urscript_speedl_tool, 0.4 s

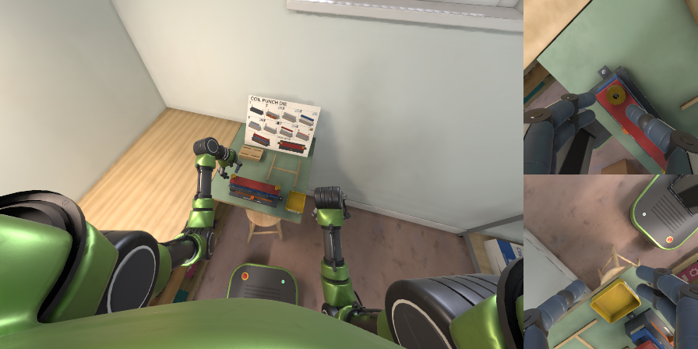R 263 718 276, 0 100 0, -78 0 -62, 58, tips 0 -38 145, 12 37 147, -12 37 146. L -153 734 483, -1 100 -1, 88 1 48, 34, tips 0 26 145, 12 -25 147, -12 -25 147. Base. Head 7 57. Camera 876, 0 84 54, 100 0 0

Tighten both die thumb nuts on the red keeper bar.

speedl(in_tool([0.000, 0.000, 0.000, 0.00, 0.00, 0.00]), a=5) # right
rq_move(138) # right
set_thumb([0.000, 0.000, 0.000]) # right
set_index([0.000, 0.000, 0.000]) # right
set_middle([0.000, 0.000, 0.000]) # right
speedl(in_tool([-0.002, -0.005, -0.029, -0.01, -0.01, -1.02]), a=5) # left
rq_move(186) # left
set_thumb([0.000, 0.000, 0.000]) # left
set_index([0.000, 0.000, 0.000]) # left
set_middle([0.000, 0.000, 0.000]) # left
set_base([0.000, 0.000, 0.000])
set_head([0.00, 0.00])
